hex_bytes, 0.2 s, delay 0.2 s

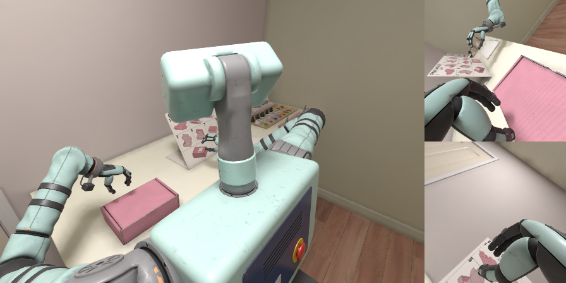R -31 472 842, -81 40 42, -39 -91 10, 24, tips 13 21 104, 17 58 105, 3 58 105. L -324 492 578, -1 99 13, -67 9 -73, 39, tips 13 -14 104, 18 -65 105, 3 -65 105. Base. Camera 632, 0 47 88, 100 0 0

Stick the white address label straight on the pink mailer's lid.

59F88A9338636DB886B1A80080080080080080080080080080080080080080080083D800800800800800800800800800800800800
